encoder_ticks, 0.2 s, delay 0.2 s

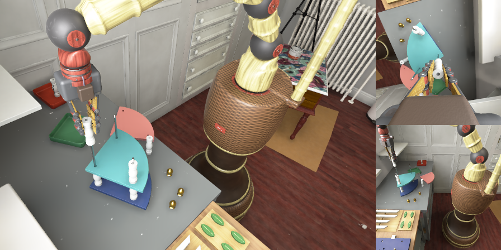R joints 10 35 18 56 0 71 -90, 765 -122 1087, 0 0 -100, 99 -16 0, 22. Torso joints 248. Base. Camera 997 371 1628, -59 -41 -70, -67 73 14
2156,2448,2253,2682,2049,2854,1021,22,248,0,0,2048

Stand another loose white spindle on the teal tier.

2156,2449,2257,2686,2049,2843,1021,0,248,0,0,2048
